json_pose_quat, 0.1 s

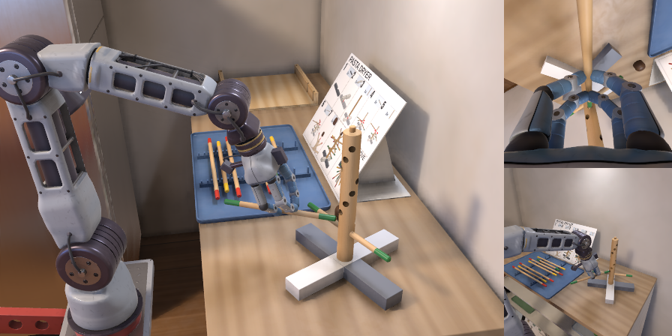R 733 -77 140, 40 -5 -91, 42 90 14, 4, tips 18 -9 144, 18 11 145, -18 5 145, -18 -4 145. Camera 568 -958 722, 10 87 -48, 99 -13 -4
{"arm": {"position": [0.733, -0.077, 0.140], "rotation": [0.207, 0.227, 0.952, 0.022], "gripper": 0.004, "thumb": [0.018, -0.009, 0.144], "index": [0.018, 0.011, 0.145], "middle": [-0.018, 0.005, 0.145], "ring": [-0.018, -0.004, 0.145]}}

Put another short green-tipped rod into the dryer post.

{"arm": {"position": [0.736, -0.078, 0.140], "gripper": 0.000, "thumb": [0.018, 0.012, 0.133], "index": [0.019, -0.020, 0.127], "middle": [-0.018, -0.027, 0.124], "ring": [-0.018, 0.027, 0.123]}}
